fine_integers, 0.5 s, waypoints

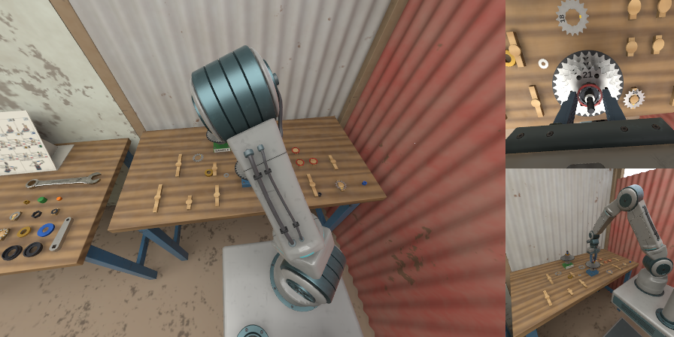R 490 93 144, 1 -6 -100, 2 -100 6, 41. Base. Head -7 52. Camera -2 142 730, 61 -7 -79, -12 -99 0
48974,9250,14387,30855,281,158,4056,0,0,0,-1186,9135

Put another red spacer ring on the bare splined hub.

48975,9222,13557,31341,274,179,2929,-6,0,-6,-1178,9138
